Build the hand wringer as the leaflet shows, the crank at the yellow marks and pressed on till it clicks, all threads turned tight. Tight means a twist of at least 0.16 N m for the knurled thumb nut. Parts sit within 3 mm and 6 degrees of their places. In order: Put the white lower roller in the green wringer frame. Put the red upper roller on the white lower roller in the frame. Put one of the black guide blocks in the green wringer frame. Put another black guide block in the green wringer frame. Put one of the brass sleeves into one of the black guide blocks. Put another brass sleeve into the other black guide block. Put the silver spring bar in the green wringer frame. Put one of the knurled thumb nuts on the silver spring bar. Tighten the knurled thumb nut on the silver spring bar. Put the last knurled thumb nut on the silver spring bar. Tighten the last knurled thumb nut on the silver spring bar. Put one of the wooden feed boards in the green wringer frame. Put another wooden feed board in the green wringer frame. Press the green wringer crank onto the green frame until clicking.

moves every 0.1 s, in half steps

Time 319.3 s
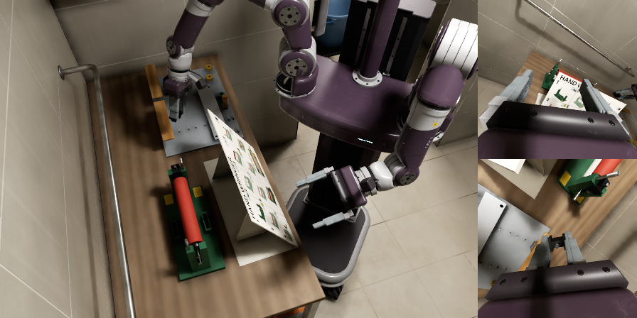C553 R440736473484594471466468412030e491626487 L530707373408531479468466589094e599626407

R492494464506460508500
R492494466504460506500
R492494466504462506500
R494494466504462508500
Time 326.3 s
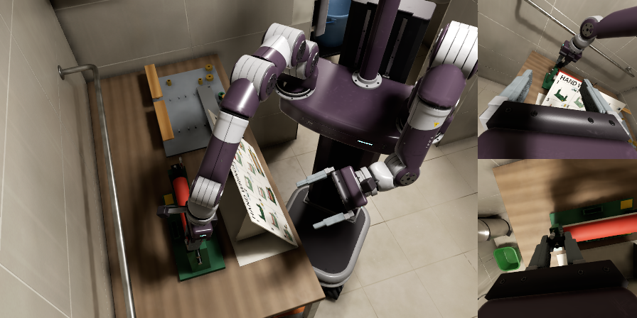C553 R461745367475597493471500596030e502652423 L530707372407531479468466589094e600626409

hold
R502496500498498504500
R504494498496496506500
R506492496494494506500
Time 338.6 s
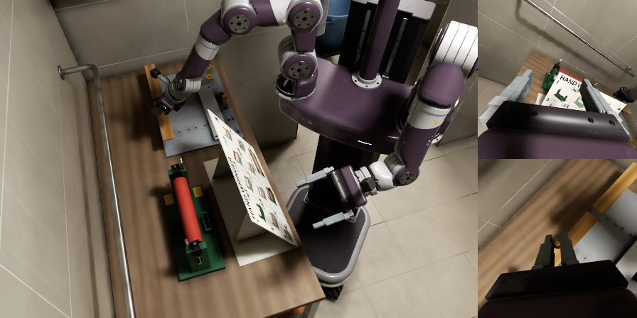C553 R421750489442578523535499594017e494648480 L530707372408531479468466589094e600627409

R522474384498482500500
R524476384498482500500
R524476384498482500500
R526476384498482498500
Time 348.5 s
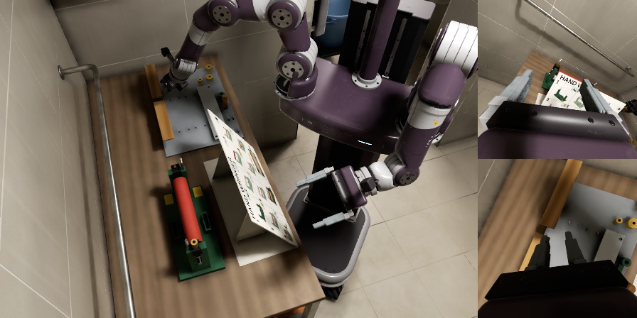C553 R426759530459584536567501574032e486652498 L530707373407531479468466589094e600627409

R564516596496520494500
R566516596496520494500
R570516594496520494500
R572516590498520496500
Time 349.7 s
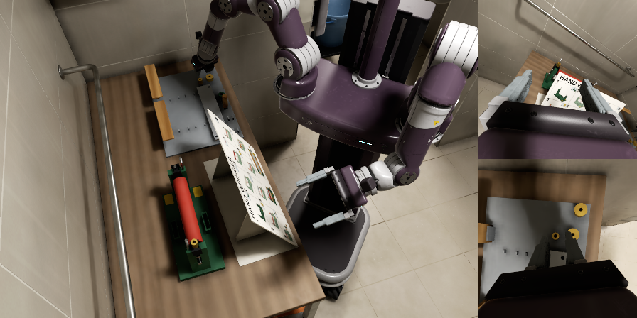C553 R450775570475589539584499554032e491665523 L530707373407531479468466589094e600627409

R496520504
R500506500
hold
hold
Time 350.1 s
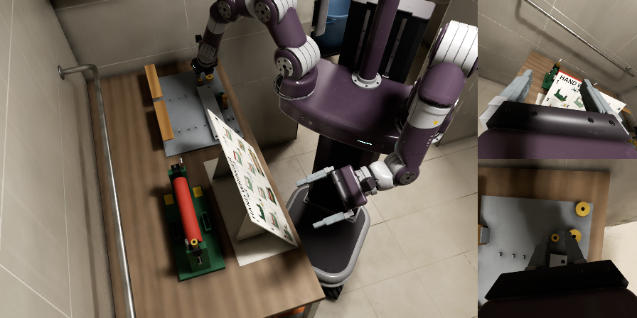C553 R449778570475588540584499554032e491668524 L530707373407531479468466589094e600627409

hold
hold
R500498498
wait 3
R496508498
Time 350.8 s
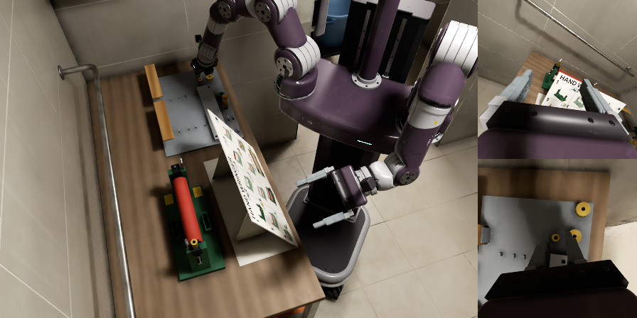C553 R449778570475588540584499554032e490668524 L530707373407531479468466589094e600627409

R492520500
R492532504
R494538506
R496534508
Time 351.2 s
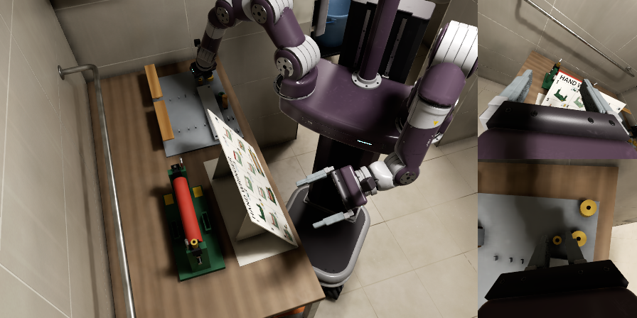C553 R447784571476589540584499554032e488674525 L530707373407531479468466589094e600627409

R496526506
R498514502
hold
hold
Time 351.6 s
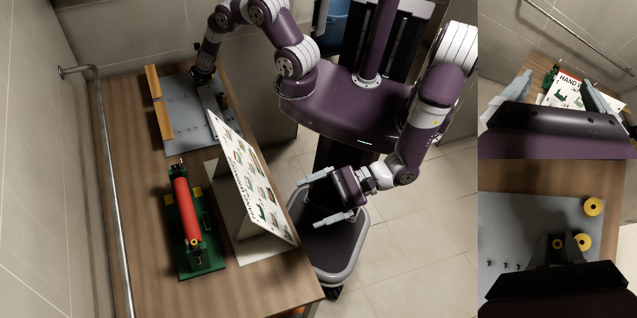C553 R447788572475588540584499554032e488678526 L530707373407531479468466589094e600627409

hold
R502498500500500502480
hold
hold
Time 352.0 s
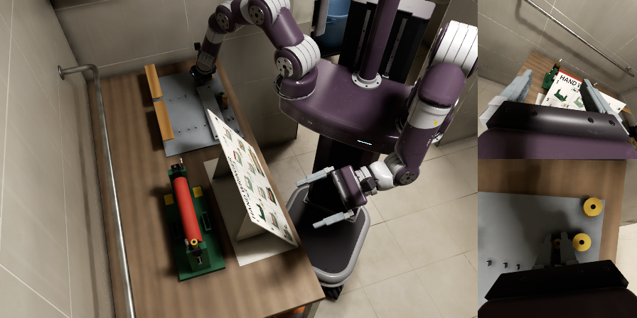C553 R447788572475588540584500554017e489678525 L530707373407531479468466589094e600627409

hold
R502496498
R502488498
R502478496
R502468492
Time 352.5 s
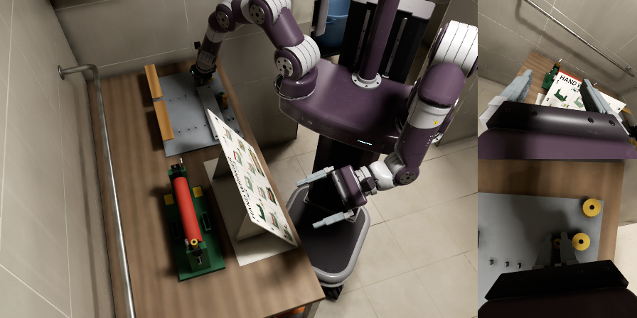C553 R447786572475588540584500554016e489676525 L530707373407531479468466589094e600627409

R502462484500498498500
R496462474500496498500
R486466464500492500500
R474470448500486500500
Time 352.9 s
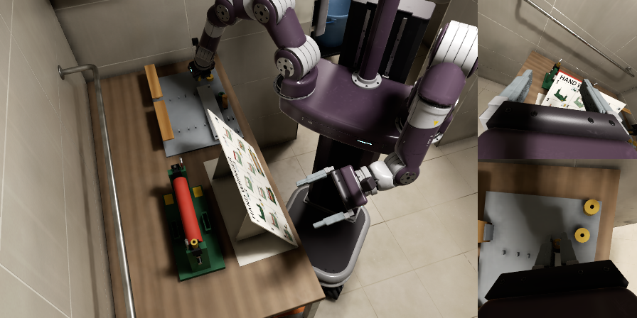C553 R446779567474588539583500556016e489669522 L530707373407531479468466589094e600627409

R462470432500482500500
R454468416500478500500
R450468406500474500500
R450466402500474500500
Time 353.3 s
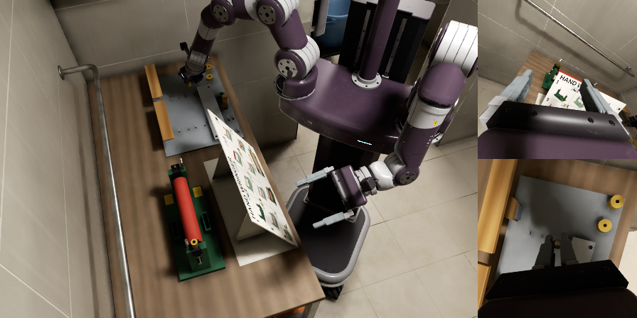C553 R437773551468588535573499568016e486663512 L530707373408531479468466589094e600627409

R452466400500472500500
R454464398498472500500
R456464398498472500500
R462466396500472498500
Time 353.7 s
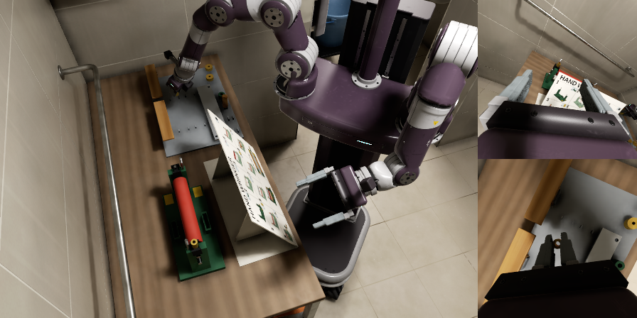C553 R427766530462588529558498581016e483656501 L530707373408531479468466589094e600627409

R466466394500472500500
R472466392498472500500
R478466392498472500500
R488468390498472500500
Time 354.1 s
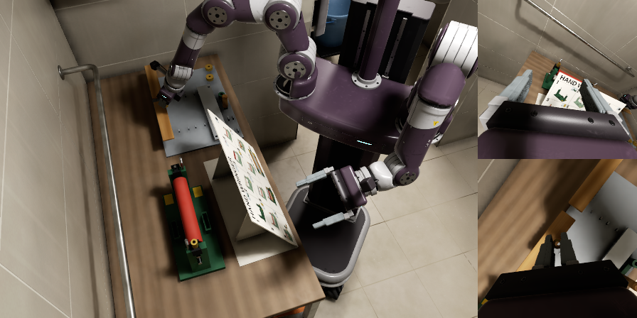C553 R421759507458588521541498591016e482649491 L530707373408531479468466589094e600627409

R494466388498472500500
R504468388498472500500
R510468388498470500500
R520468390498470500500
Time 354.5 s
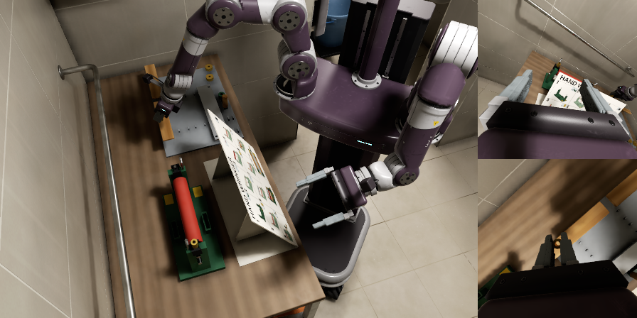C553 R422752484454588512522498598016e485643480 L530707372408532479468466589094e600627409

R526468392498470498500
R530470392498470498500
R532470392498470500500
R536470398498472500500
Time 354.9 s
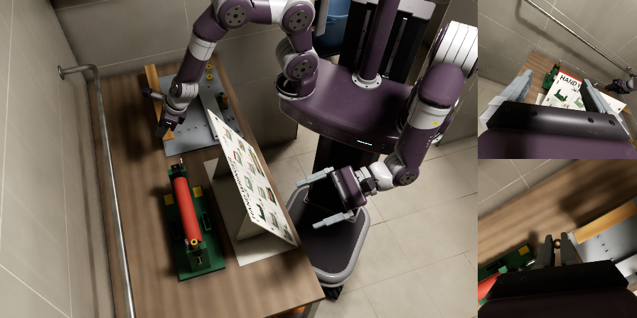C553 R428746462453588502501498600016e490637471 L530707372408532479468466589094e600627409

R538472406498474500500
R536476416498476500500
R532478426498478498500
R530480436498482498500
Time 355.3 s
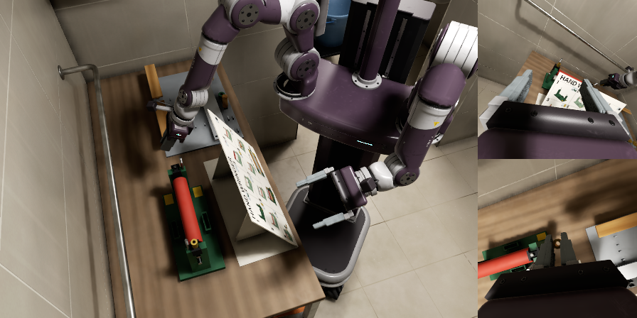C553 R435741444453588493484499599016e496632464 L530707372408531479468466589094e600627409

R528484444498484500500
R522488454498486500500
R518494464498488500500
R514504476498492500500
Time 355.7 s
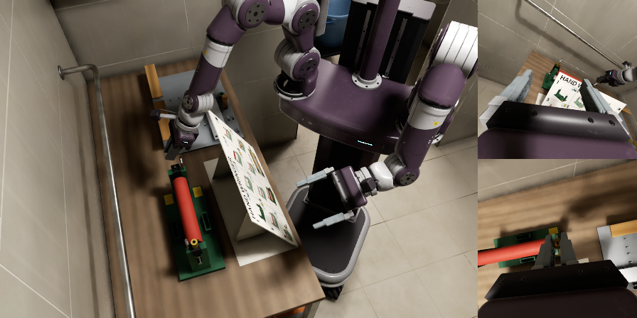C553 R440739434454588488474499596016e498630461 L530707372407531479468466589094e600627409

R510510484500494500500
R506516492
R504518496
R504512500
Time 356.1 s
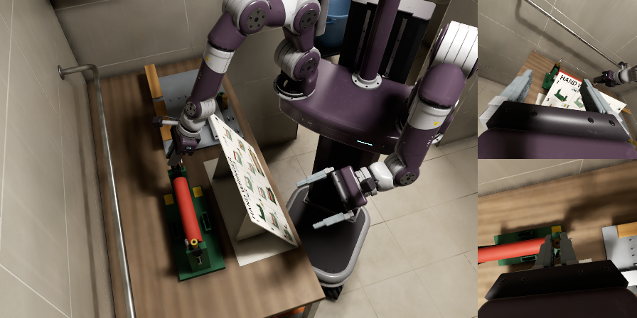C553 R441743431455588487471499596016e498633460 L530707372408532479468466589094e600627409

hold
hold
hold
hold
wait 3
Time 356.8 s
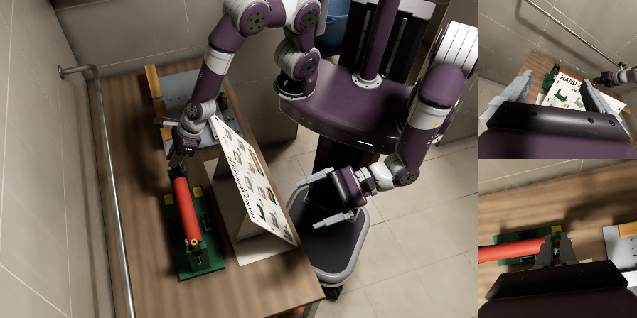C553 R441743431455588487471499596016e498634460 L530707372407531479468466589094e600627409

hold
R504496498496500500500
R508496496
R506500498496500500500
R504506500
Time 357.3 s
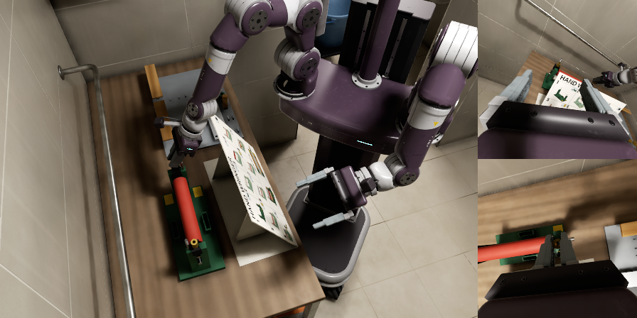C553 R442743431455588485471501596016e499634460 L530707372407531479468466589094e600627409

R502508500
R502508500
R504510502
R504510502
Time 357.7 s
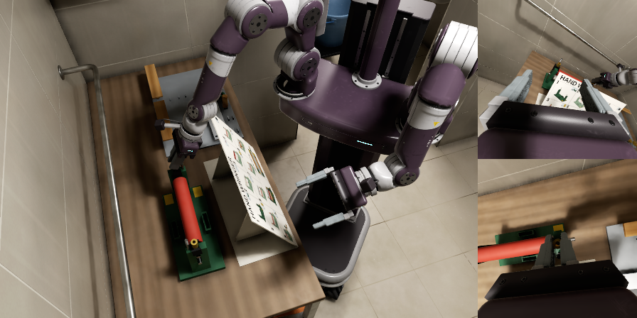C553 R442746431455588485471502596016e499637460 L530707372408532479468466589094e600627409

R502508502
R502504500
R502502502
hold
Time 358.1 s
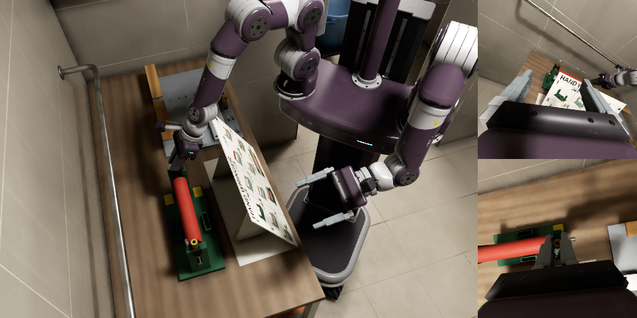C553 R442748431455588485471502596016e499638460 L530707372407531479468466589094e600627409

hold
R502496500
R502498500500500502540
R502498500500500502540
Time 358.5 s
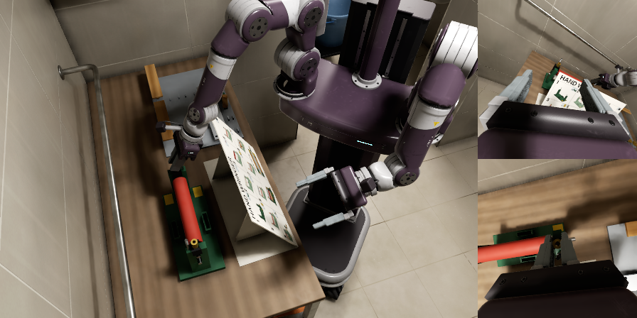C553 R442748431455588485471502596034e499639460 L530707372407531479468466589094e600627409

R502496502500500500540
R504498502500500500521
hold
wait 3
R502498502
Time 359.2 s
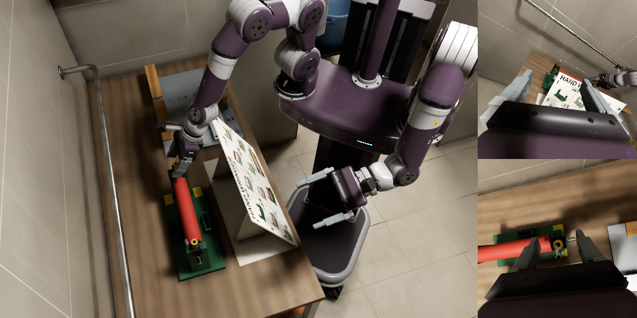C553 R442748431454588485471502596070e500639461 L530707372407531479468466589094e600627409

Re504502502 Le500500498
R502498502500500498500
R504498502
hold
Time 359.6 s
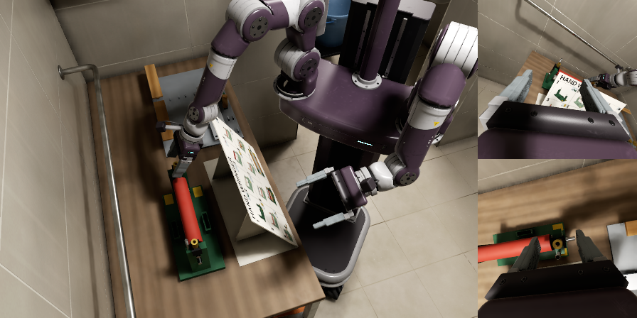C553 R442748431455588485471502596070e500638461 L530707372407531479468466589094e600626409

R502498502502500500500
R504498504
hold
R504500502
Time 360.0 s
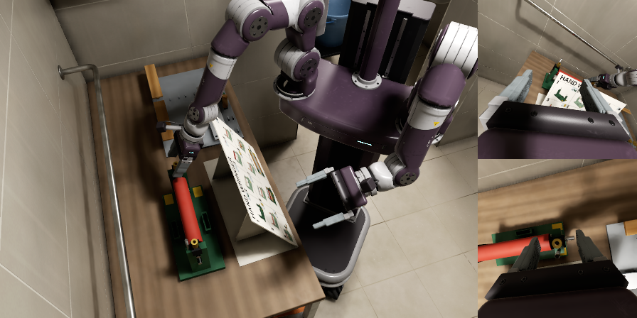C553 R443748431455588486471501596070e500638460 L530707372407531479468466589094e600626409

hold
R506488502500500498500
R510472504
R514454504
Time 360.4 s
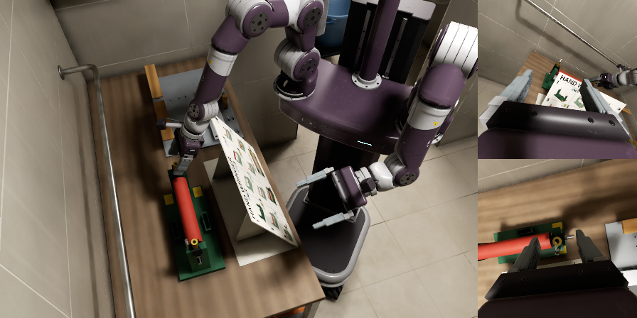C553 R444744432456589486471501596070e500635461 L530707372407531479468466589094e600626409

R516436504e530452516
R514438506
R508456508500502500500
R498478518498506498500
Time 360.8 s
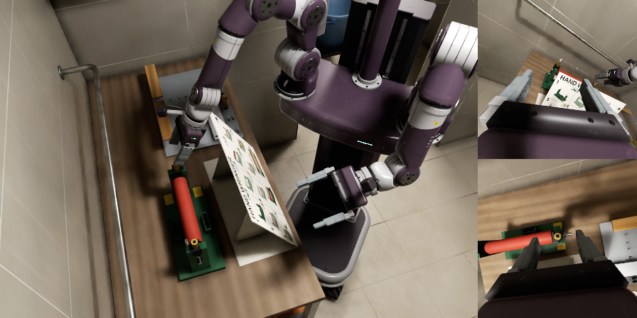C553 R446733433455588485472502596070e505626463 L530707372407531479468466589094e600627409

R492494532498510496500
R488506548498516494500
R486514560498522494500
R484520570496524492500
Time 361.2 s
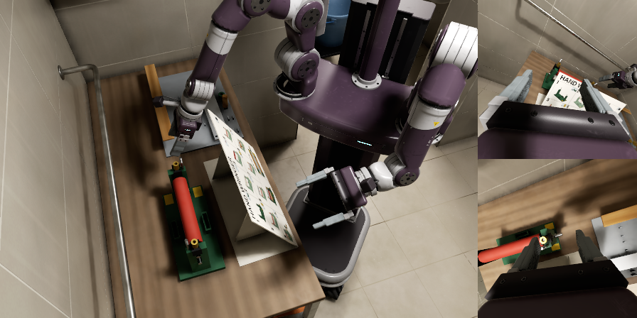C553 R442735443458590489485505599070e502625466 L530707372407531479468466589094e600627409

R482524576496526492500
R480528584496530490500
R478530592496532490500
R476532600496534490500e450514536
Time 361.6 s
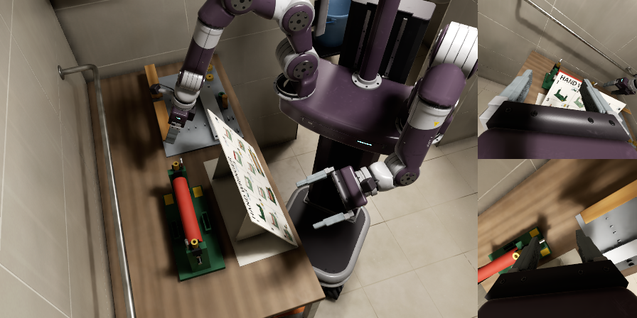C553 R437741461463593494507509599070e493627472 L530707372407531479468466589094e600627409

R474532602496536490500e454522542
R476528592496534490500
R480526584496532490500
R482520576496528492500
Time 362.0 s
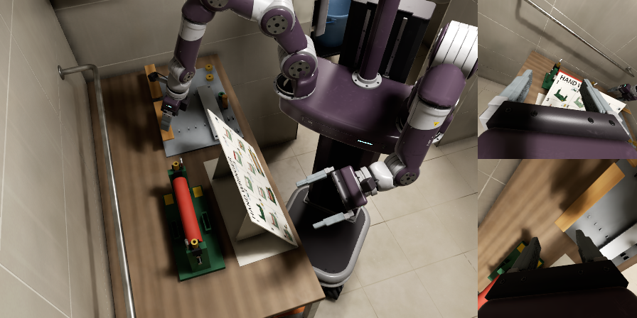C553 R432748479469595499531511595070e481630480 L530707372407531479468466589094e600626409

R484514558498520494500
R488508540500514496500
R492504530500510498500
R496502524498508498500
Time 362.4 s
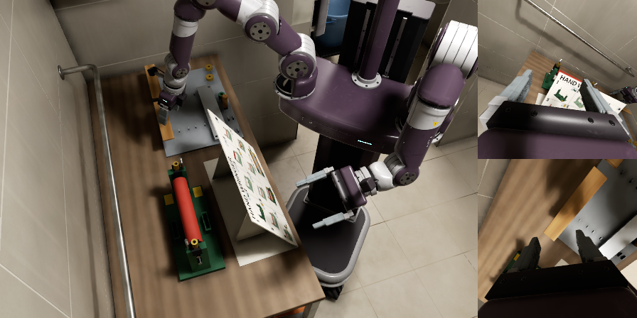C553 R429751487471596502541511591070e475632486 L530707372407531479468466589094e600626409

R494504522496508496500
R492506526496510496500
R494506528496508496500
R494504532496508496500
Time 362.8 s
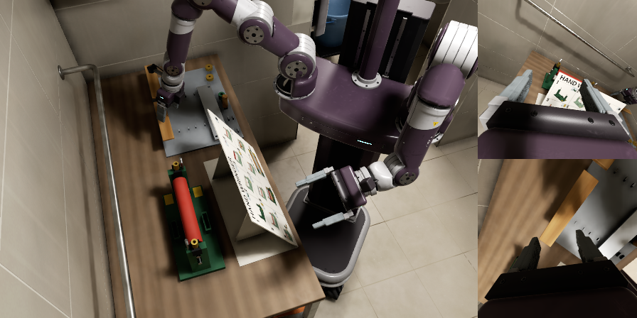C553 R428752493474597503547510588070e473634489 L530707373408532479468466589094e599626409

R492512552494518494500
R490524576494530492500
R504532584496536490500
R524532576496536490500
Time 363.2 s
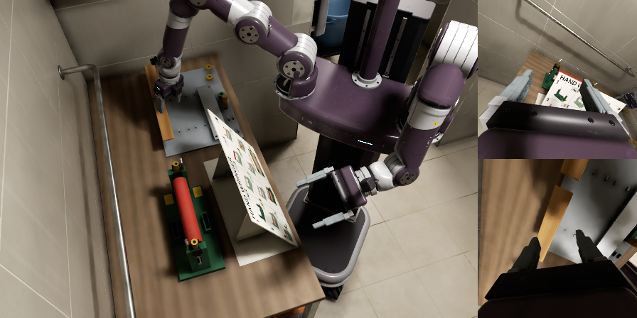C553 R427758508481598503565510576070e470639498 L530707373407532479468466589094e600626409

R548530560496536490500
R570530548496536488500
R588530536496536488500
R598532530496536488500
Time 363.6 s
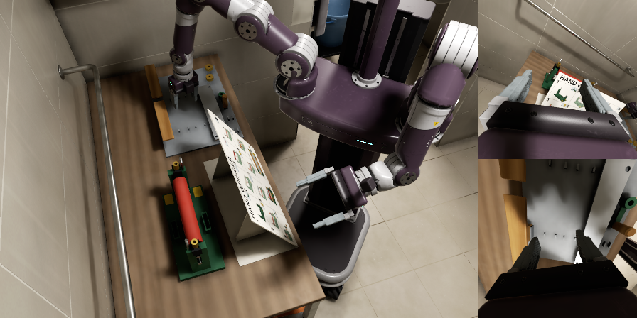C553 R441765517490599503583507555070e471643507 L530707372407531479468466589094e600626409

R600532528496534488500
R598530524494534488500
R582524520496528490500
R562522514498520494500
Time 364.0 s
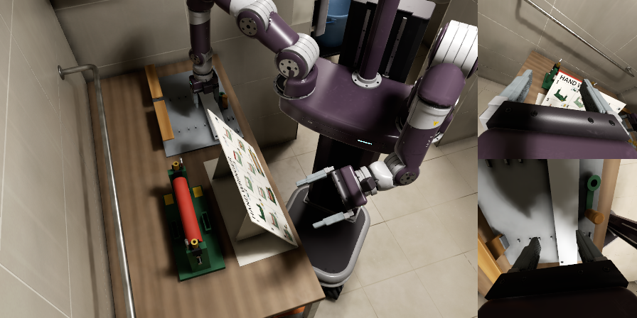C553 R459771523498600501593502536070e474645515 L530707373407531479468466589094e600626409

R542524510498514496500
R528526508498510496500
R514528504
R508528502
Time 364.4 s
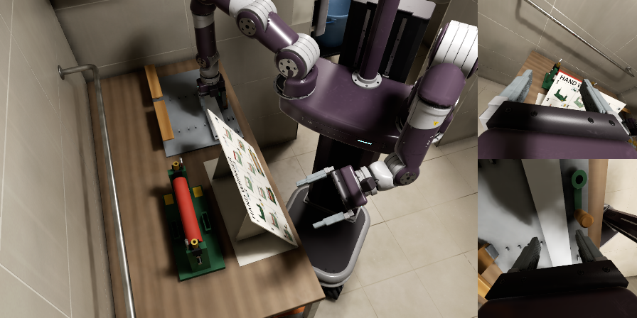C553 R465777524500600500595500530070e473650520 L530707373407531479468466589094e600626409

R504516500
hold
hold
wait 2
R500498498
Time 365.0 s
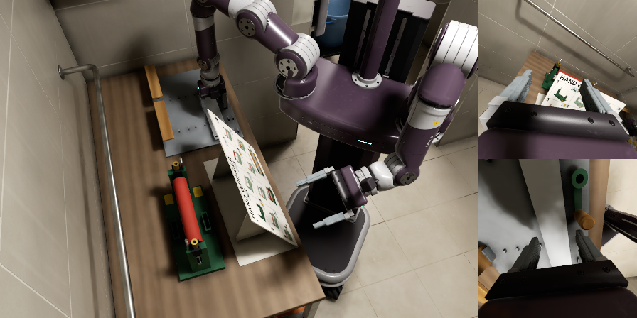C553 R465779524500600500595500530070e473652521 L530707373407531479468466589094e600626409

R500498496
hold
hold
hold
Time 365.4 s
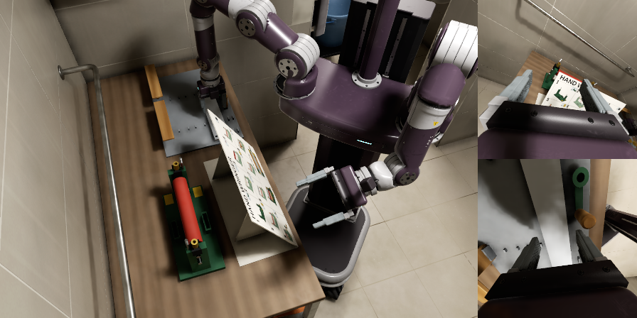C553 R465779524500600500595500530070e472652520 L530707373407531479468466589094e600626409

R500508502
R498520504
R500532504
R500538502
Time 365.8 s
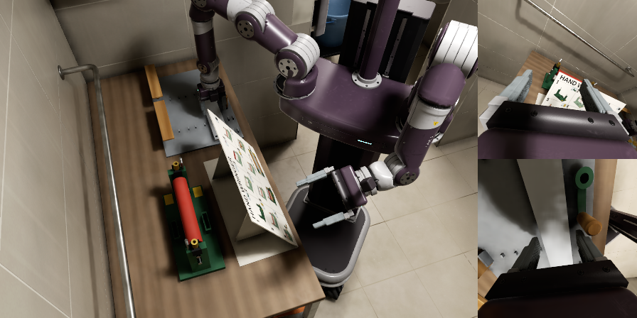C553 R464784524500600500595500530070e471656522 L530707373407531479468466589094e600626409

R502534500
R502526498
R502514498
hold
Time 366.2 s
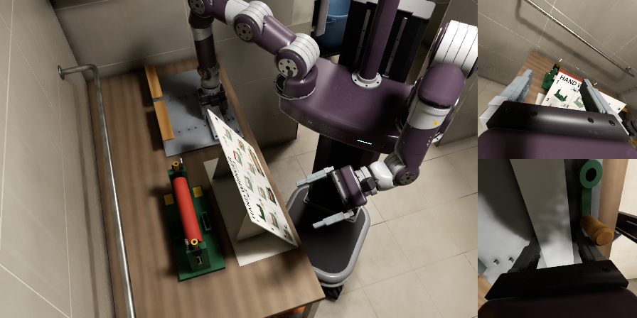C553 R464789524500600500595500530070e469662523 L530707373407531479468466589094e600626409

hold
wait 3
R502498502
hold
hold
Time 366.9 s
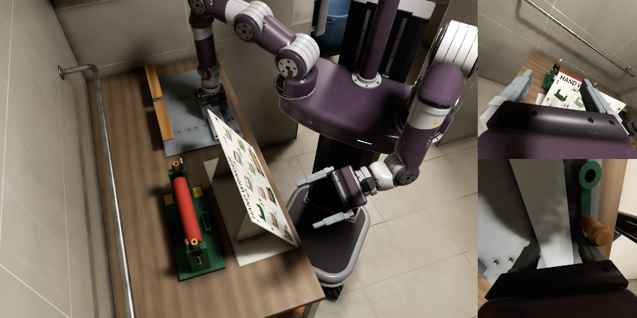C553 R464789525500600500595500530070e470662523 L530707373407531479468466589094e600626409

hold
R500498498500500500476
hold
hold
